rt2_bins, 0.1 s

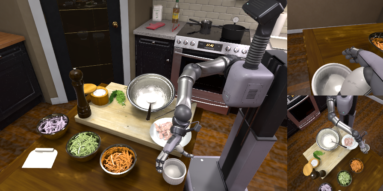R 427 404 977, -33 58 -75, 90 43 -8, 81, tips 13 -31 89, 17 110 90, 3 111 91, -10 111 88. Camera 555 830 1613, 1 -81 -59, -100 -2 1

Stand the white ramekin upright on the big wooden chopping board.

0 128 128 124 128 128 128 0 128 128 128 128 128 128 128 128 128 128 128 128
